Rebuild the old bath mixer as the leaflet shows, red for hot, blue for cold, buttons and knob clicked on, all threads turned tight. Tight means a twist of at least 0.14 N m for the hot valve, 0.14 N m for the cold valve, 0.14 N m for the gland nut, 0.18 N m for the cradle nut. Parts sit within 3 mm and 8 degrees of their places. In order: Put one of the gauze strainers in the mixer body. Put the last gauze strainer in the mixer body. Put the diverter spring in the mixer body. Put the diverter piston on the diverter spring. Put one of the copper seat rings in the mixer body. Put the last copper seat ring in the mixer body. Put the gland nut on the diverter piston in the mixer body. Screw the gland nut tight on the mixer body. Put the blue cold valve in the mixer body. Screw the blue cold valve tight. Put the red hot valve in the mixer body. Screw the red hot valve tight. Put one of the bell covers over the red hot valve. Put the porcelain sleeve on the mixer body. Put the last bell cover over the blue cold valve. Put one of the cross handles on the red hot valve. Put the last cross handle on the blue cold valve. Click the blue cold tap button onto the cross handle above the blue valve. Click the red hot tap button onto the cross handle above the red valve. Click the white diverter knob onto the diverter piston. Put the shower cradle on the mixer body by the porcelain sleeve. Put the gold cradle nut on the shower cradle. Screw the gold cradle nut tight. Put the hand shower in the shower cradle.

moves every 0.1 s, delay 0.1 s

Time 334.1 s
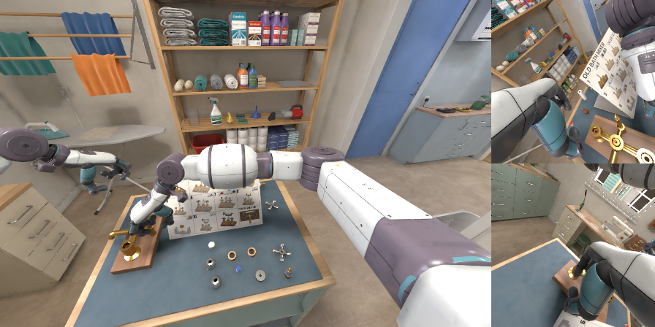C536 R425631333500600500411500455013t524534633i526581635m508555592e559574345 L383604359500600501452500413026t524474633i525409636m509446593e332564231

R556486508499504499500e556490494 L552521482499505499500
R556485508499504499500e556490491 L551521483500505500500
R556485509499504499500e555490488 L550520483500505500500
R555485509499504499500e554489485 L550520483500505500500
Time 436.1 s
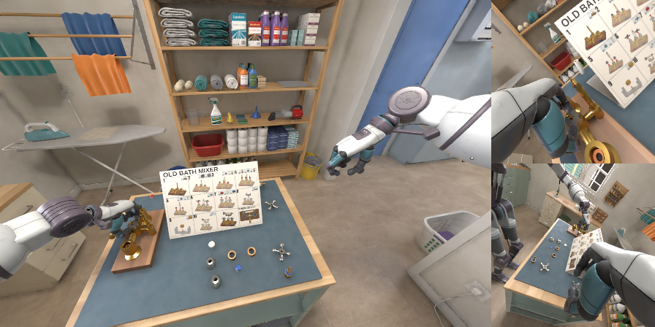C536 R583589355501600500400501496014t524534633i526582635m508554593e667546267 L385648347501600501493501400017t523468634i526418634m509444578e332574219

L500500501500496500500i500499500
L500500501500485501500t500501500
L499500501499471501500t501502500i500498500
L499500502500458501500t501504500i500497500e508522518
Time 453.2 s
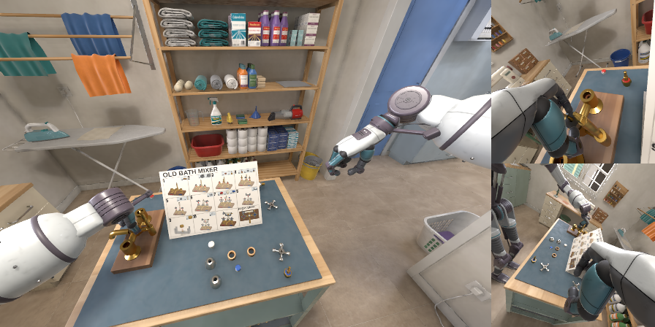C536 R583589355501600500400501496014t524534633i526582635m508554593e666546267 L384648346502600501586499449020t523473635i526418635m509445593e341593235

Lt503478491i503515493
Li502512495m500500496
Lt502480492m500500496
Lm500500496
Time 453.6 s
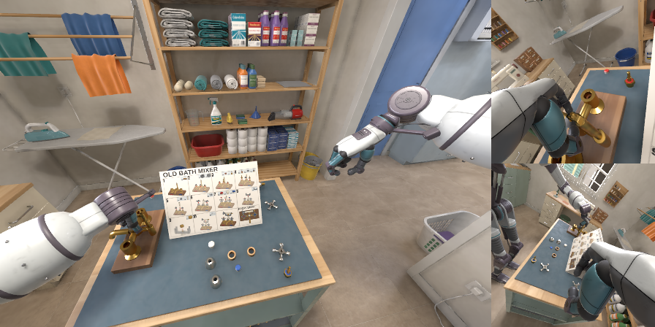C536 R583589355501600500400501496014t524534633i526582635m508554593e666546267 L385648347500600501587500451016t524471634i527421633m509446589e342594238

L495500503499509500500m500500496
L496500504499530499500m500500496
L496500504499548499500e478461464
L497500503500555499500m500500496e478455461
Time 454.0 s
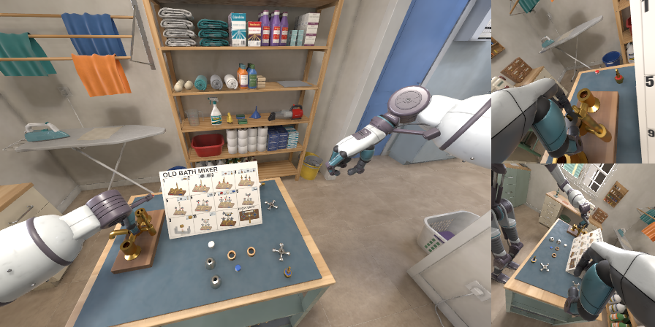C536 R583589355501600500400501496014t524534633i526582635m508554593e666546267 L385648347499600500571500430016t524470634i526420634m509446583e340591234

L498500502500554498500
L499500501500549498500
L499500501500539498500t500483493i503514494m500498498
L499500501500524498500
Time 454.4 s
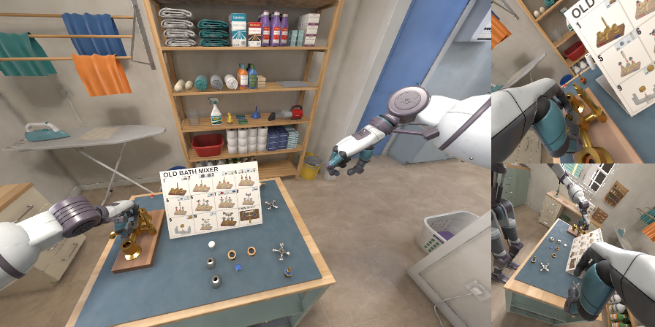C536 R583589355501600500400501496014t524534633i526582635m508554593e667546267 L385648347498600500508500400015t525468634i526419634m509446580e333577222

L499500500500511498500
L499500500
hold
hold
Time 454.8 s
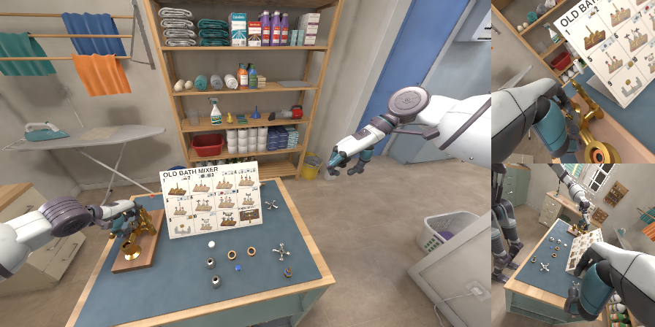C536 R583589355501600500400501496014t524534633i526582635m508554593e667546267 L385648347500600501493501400016t525468634i527419634m509444578e332573220

Lt500490496i501509496
Lt500498499i500502499
Lt500501500i500499500
hold
Lt500501500
Lt500501499i500499500
Lt500505499i500496500
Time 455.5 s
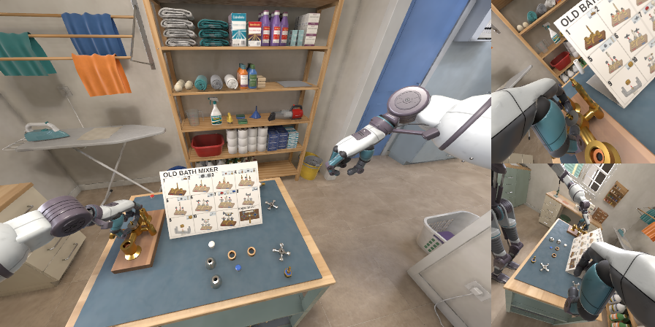C536 R583589355501600500400501496014t524534633i526582635m508554593e667546267 L385648347500600500493500400019t526470635i527417634m509444578e332573220

Lt499508500i498492500m500501506
Lt499506499m500501507
Lt499501500m500500507
Li499499501m500500507
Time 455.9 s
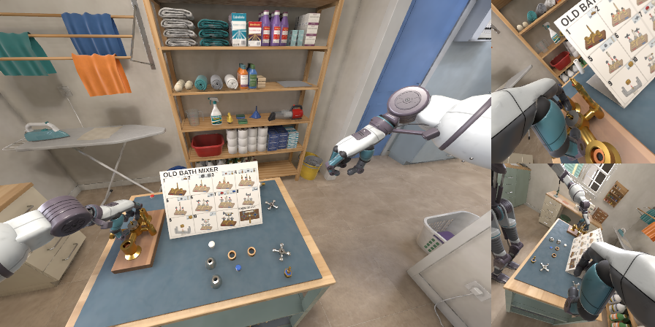C536 R583589355501600500400501496014t524534633i526582635m508554593e667546267 L385648347500600500493500400027t525476634i526412634m509445581e332573220

Lt500498500m500500507
Lt500499500m500501506
hold
hold
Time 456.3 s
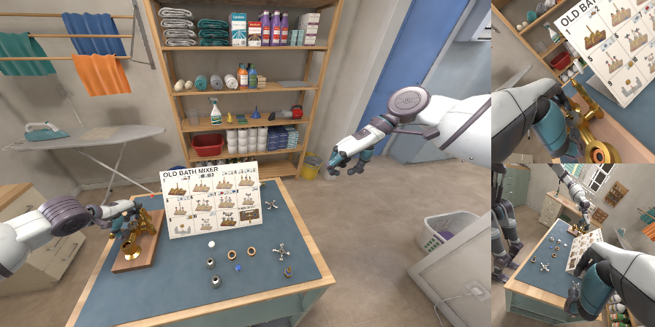C536 R583589355501600500400501496014t524534633i526582635m508554593e667546267 L385648347500600500493500400027t525475634i525409635m509445591e332573220

L500500500500483500500
L499500500500466500500
L499500500500456501500
L498500500500453501500
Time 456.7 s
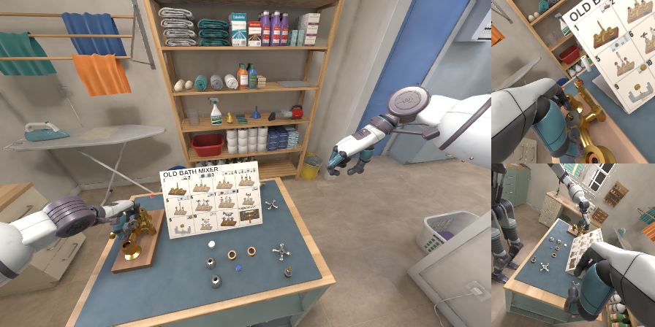C536 R583589355501600500400501496014t524534633i526582635m508554593e667546267 L385648347501600500507500400027t525475634i525409635m509446593e333576221

L498500501500452501500
L498501500499453502500
L499500500499464502500
L500500500499477502500t500499499
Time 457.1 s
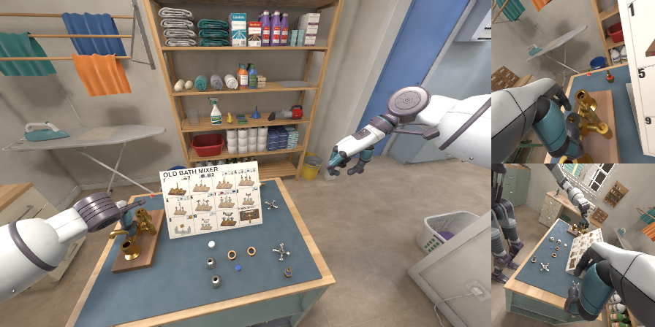C536 R583589355501600500400501496014t524534633i526582635m508554593e667546267 L384648347502600501572499430027t524475634i525409635m509446593e339589231

L499500500499489502500t500498499
hold
Lt501498499
hold
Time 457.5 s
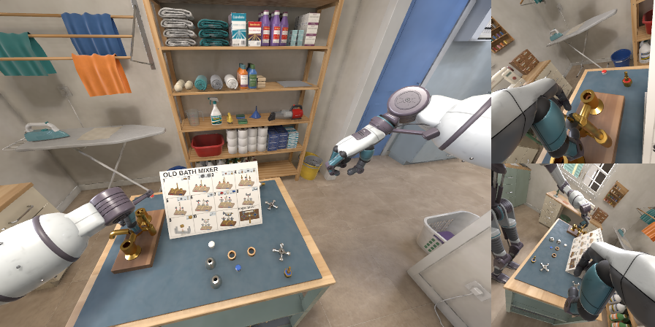C536 R583589355501600500400501496014t524534633i526582635m508554593e666546267 L384648347501600501585500447027t523475634i525409635m509446593e342594236

hold
L501501500499498500500
L504502498499496500500i500502500
L504502498500495500500t501500500i501505500
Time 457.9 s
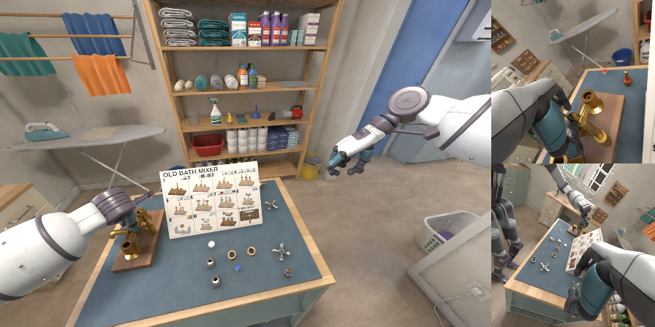C536 R583589355501600500400501496014t524534633i526582635m508554593e667546267 L385648347500600500585500448026t524474633i525409635m509446593e342595236

L502501499500496500500i501509500
L500500499499496500500i501505500
L500500499499496500500i501505500
Lt500497500i500501500
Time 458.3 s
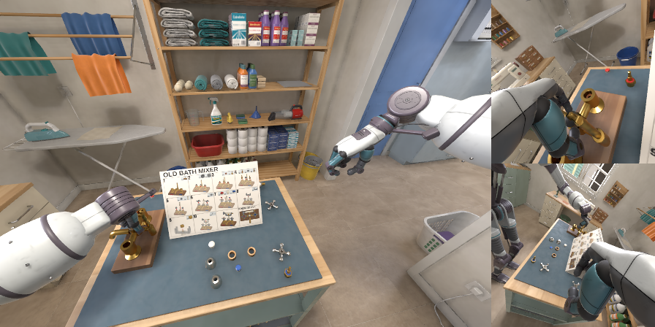C536 R583589355501600500400501496014t524534633i526582635m508554593e667546267 L386648346501600500588499453023t524474633i526417635m509446593e343597238

Lt500493499i501506498m500500498
Lt500488497i501510495m500501496
Lt501488497i502511495
Lt501489497m500500496
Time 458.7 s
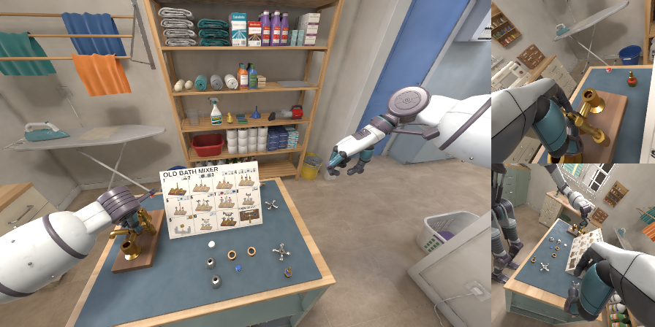C536 R583589355501600500400501496014t524534633i526582635m508554593e667546267 L386649346501600500589499454017t524470633i526419634m509446590e344597238

L500500501500512500500t501489497i502511496m500500496
L499500502500533500500t501486496i502514495m500500496
L498500502501549500500t501486495i502516494m500500496e475459461
L498500502501556499500i503516494m500500496
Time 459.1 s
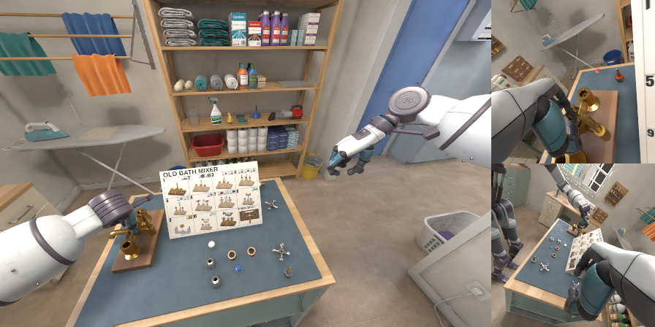C536 R583589355501600500400501496014t524534633i526582635m508554593e666546267 L386648346500600499573500431015t524468633i526419635m509446585e341593234

L499500502501554498500m500500496
L499500502501548498500
L500500502501537498500t502487495m500499497
L500500502501522498500
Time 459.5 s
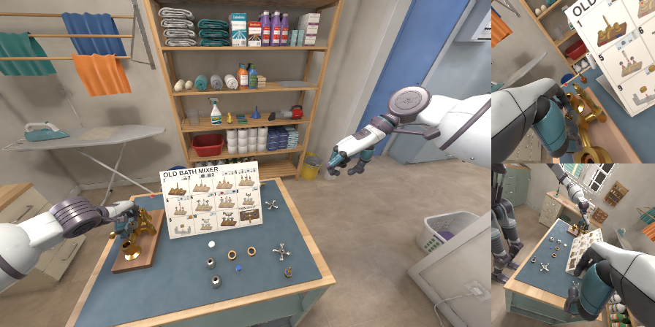C536 R583589355501600500400501496014t524534633i526582635m508554593e667546267 L386648347499600500510500401015t524468633i526419635m509446581e334578221

L500500501500510498500
hold
Lt501488495i502514494m500499499
Lt501491496i502512495
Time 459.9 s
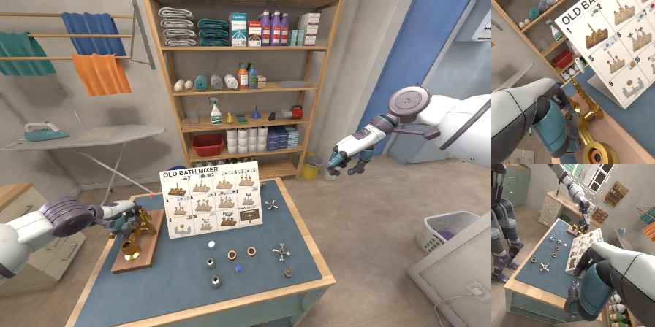C536 R583589355501600500400501496014t524534633i526582635m508554593e667546267 L386648347500600500496500400015t524468633i526419635m509445579e333575219

hold
Lt501495498i501508497
L500500501500499500500t500498499i500503499
Lt499500500i499500500
L500500501500498500500t500501500
L500500501500495500500i500500499
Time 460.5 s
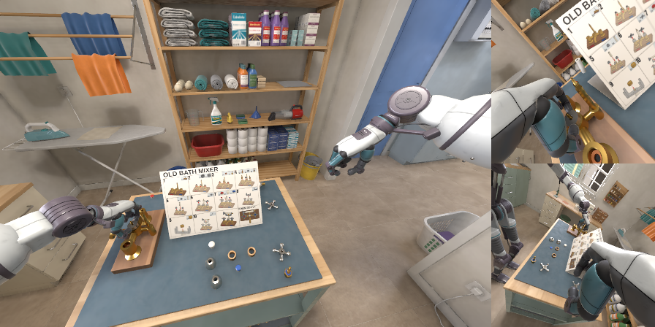C536 R583589355501600500400501496014t524534633i526582635m508554593e667546267 L386648347501600500497500400017t524468634i526417636m509444578e333575219

L500501500500483500500t500501499i500500499
L500501499500469501500t500503500i500497500
L501501498499456501500t500505499i499493500m500501504e509525519
L501499499500449501500t500499500i500499500m500501515
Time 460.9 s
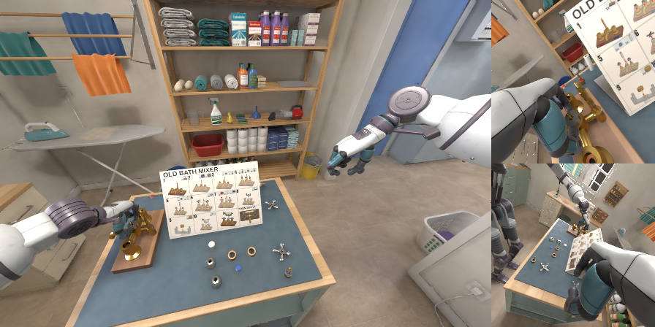C536 R583589355501600500400501496014t524534633i526582635m508554593e667546267 L386648347501600500519500402020t524470634i526416635m509444578e334578220

L501499499500447502500t500495500i500500499m500501514
L501500499499447502500t500495500i500501500
L502500499499461502500t500499499i500501500e520532536
L501499500499479502500t501494497i501506498m500500498
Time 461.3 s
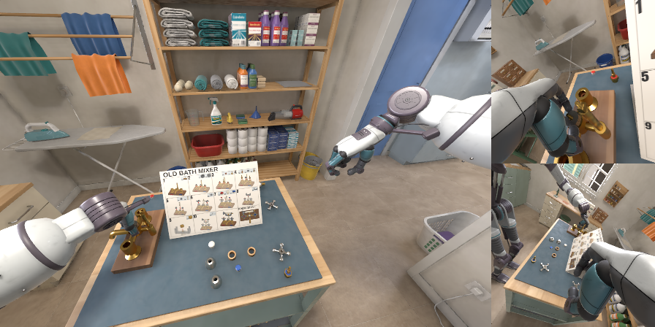C536 R583589355501600500400501496014t524534633i526582635m508554593e667546267 L386648346502600501579499439019t523470634i525414635m509446592e340593233

Lt502488496i502512496m500501496
L500500500499498501500t502485495i502513495
Lm500500496
L499499501t502485495i502512496m500500496
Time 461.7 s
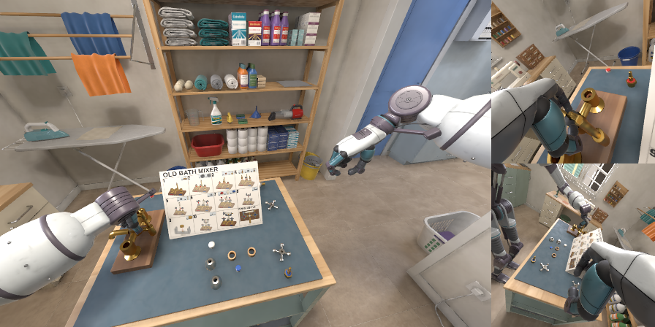C536 R583588355501600500400501496014t524534633i526582635m508554593e667546266 L386648345501600501589499454015t524468633i526418634m509446589e343596238

L499499501m500500496
L499499501500508500500m500500496
L498500502500528500500m500500496
L498500503500546500500
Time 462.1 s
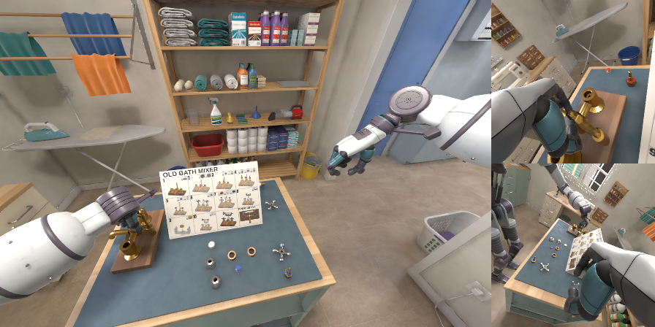C536 R583589355501600500400501496014t524534633i526582635m508554593e667546266 L386648345500600500587500451015t523467633i526418634m509446585e343596237

L498500503500554499500i502513495m500500497
L498500503500554499500e481457465
L499500503500550498500m500499498
L500500503501542498500
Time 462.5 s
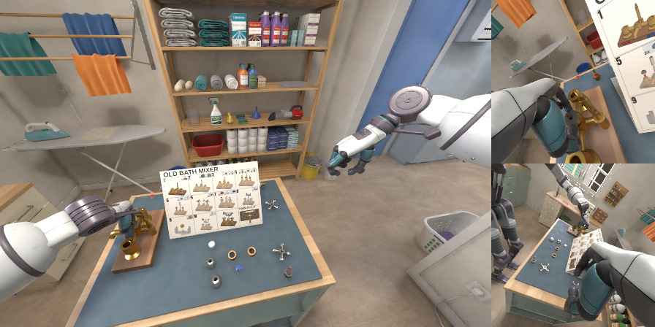C536 R583588355501600500400501496014t524534633i526582635m508554593e667546267 L386648347499600499546500411015t523467633i526418634m509446581e335582224

L500500502501526498500
L500500502501512498500m500499499
hold
L500500502500501499500
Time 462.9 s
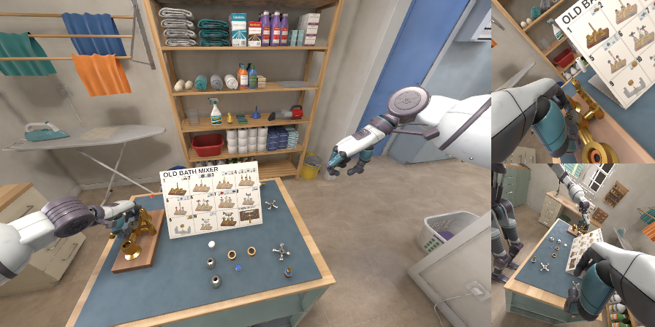C536 R583589355501600500400501496014t524534633i526582635m508554593e667546267 L386648347499600500497500400015t524467633i526418634m509445579e333575220

hold
hold
L500500501
hold
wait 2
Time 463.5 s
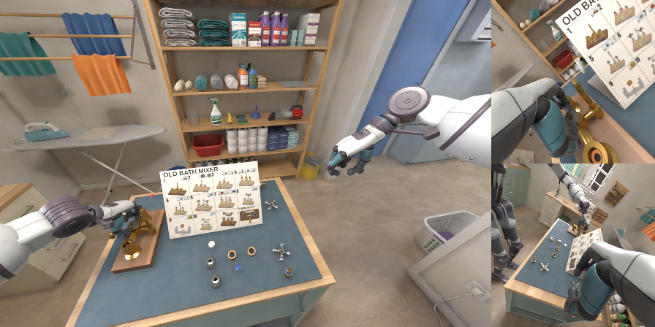C536 R583589355501600500400501496014t524534633i526582635m508554593e667546267 L385648347500600500497500400016t524467633i526418634m509444579e333575219

L500500500
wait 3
L500500501500499500500t501488496i502511496
L500500502500498500500t501495498i501505498
L500500501500498500500t500501500i500500501
L500500501500495500500i500499500
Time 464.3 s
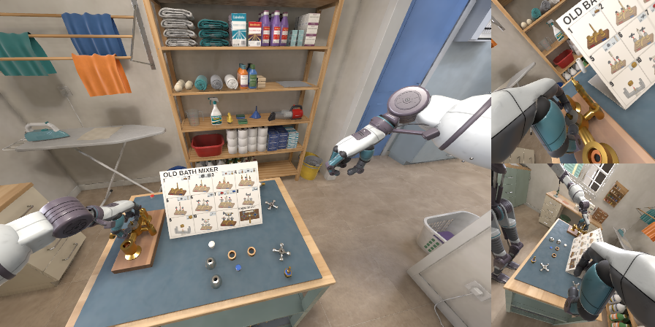C536 R583589355501600500400501496014t524534633i526582635m508554593e667546267 L385648347500600500498500400016t524468633i526417635m509444579e333575219

L500500501499482500500t500501500
L500501500499467500500t500501499i500499499
L501501499500456501500t500502500i499498500
L501500499500449501500t501500500i500501501m500501514
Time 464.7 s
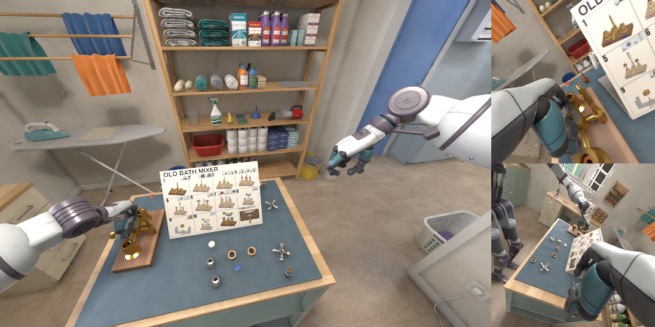C536 R583589355501600500400501496014t524534633i526582635m508554593e667546267 L385648347501600500529499404019t523470633i526416635m509444579e334578221

L502499499500446501500t501494499i500504499m500501513e521541539
L502500499499448502500t502488496i502510496m500501507
L502500499498463503500t502483494i503514494m500500496
L501500500498481502500i502512495m500500496
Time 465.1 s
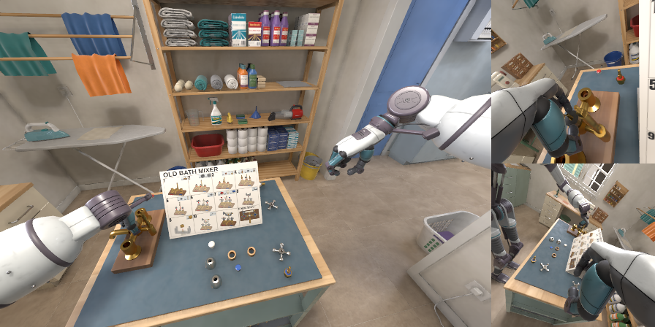C536 R583589355501600500400501496014t524534633i526582635m508554593e667546267 L386648346502600501584499446016t523468633i526418634m509446590e341593233

Li502513495m500500496
L499499501499498501500t503485495m500500496
hold
Lm500500496
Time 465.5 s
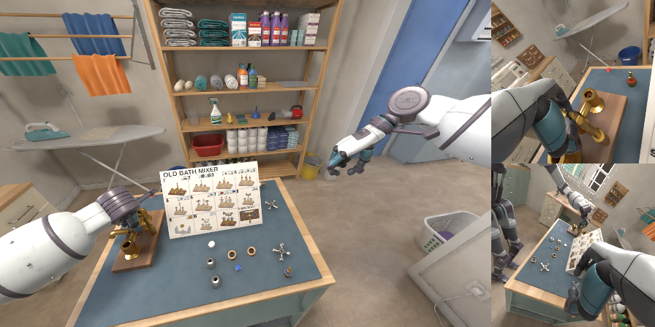C536 R583589355501600500400501496014t524534633i526582635m508554593e667546267 L386648346501600500589500455015t523467633i526418634m509446584e344597238

L500500501
L499500501500510500500m500499497
L498500502500530500500
L498500503500547500500e476460463
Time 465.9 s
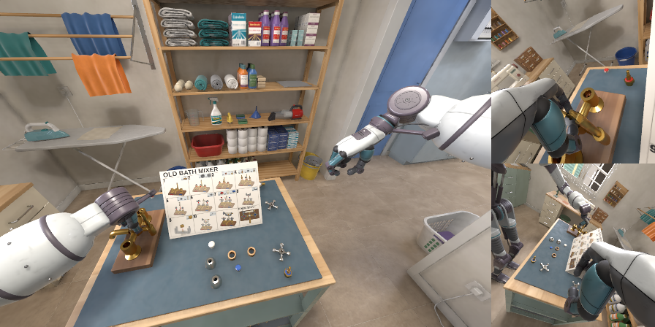C536 R583589355501600500400501496014t524534633i526582635m508554593e666546267 L386648346500600500584500446015t523467633i526418635m509445580e343597237

L498500503500555499500
L499500503500554498500
L500500503500550498500
L500500503501540498500
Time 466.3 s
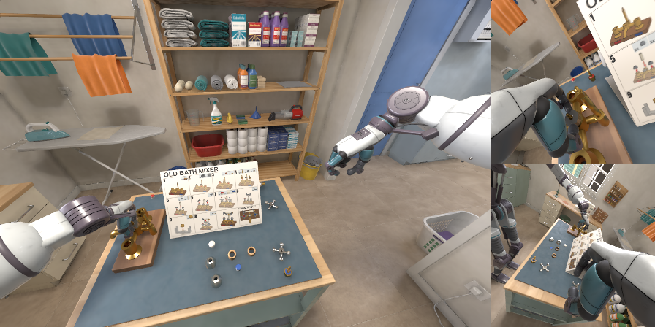C536 R583589356501600500400501496014t524534633i526582635m508554593e667546268 L385649347499600499535499406015t524467633i526418635m509445579e335582225

L501500502501525498500
L501500501501511498500
hold
L501500501500501499500
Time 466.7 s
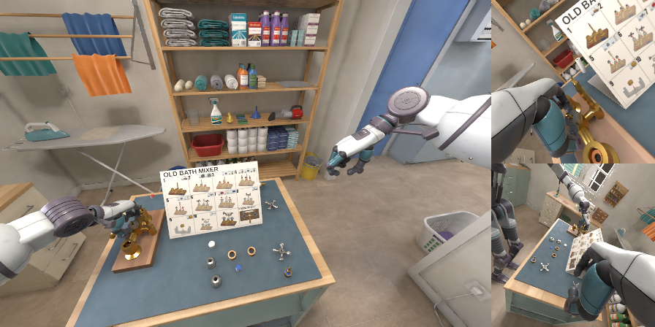C536 R583589355501600500400501496014t524534633i526582635m508554593e667546267 L385648347500600500497500400015t524467633i526418635m509445579e333575220

hold
hold
L500500500
hold
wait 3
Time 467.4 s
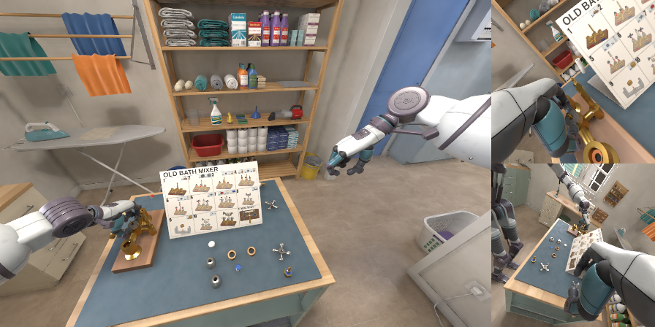C536 R583589355501600500400501496014t524534633i526582635m508554593e667546267 L385648347501600500496500400015t524467633i526418635m509445579e333575219

hold
L500500500
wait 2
L501500501500499500500t501492497i501507497
L501500501500498500500t500499500i500501500
L501500501499497500500t500501500i500499500
L501500501499495500500
L500501500500482500500t500501500i500500499
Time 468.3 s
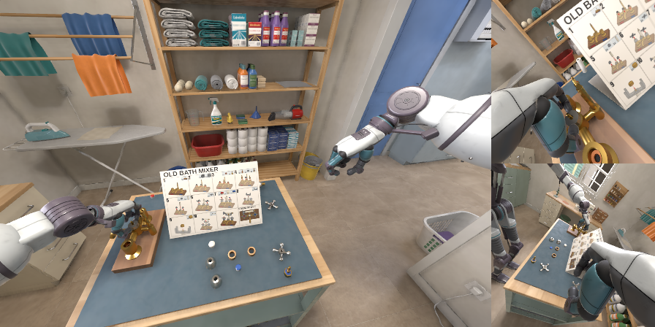C536 R583589355501600500400501496014t524534633i526582635m508554593e667546267 L385648348501600500498500400017t524468634i526417635m509445579e333575220

L500501499500467501500t501501500i500499500
L501500499500455501500t501505501i500496500
L501499499500449501500t501498499i500501500m500501513
L502500499500446501500t501490497i501507498m500501511e521541538
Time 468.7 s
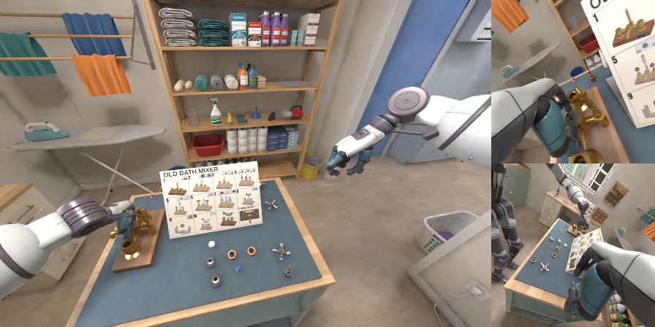C536 R583589355501600500400501496014t524534633i526582635m508554593e667546267 L385649347502600500545500411021t524471634i526414635m509445580e335582223

L501500499499448502500t501483495i502514496m500500505
L501499500499463502500t501483494i502514495m500500496
L501499501499481502500t502484494m500500496
L500499501499493502500m500500496
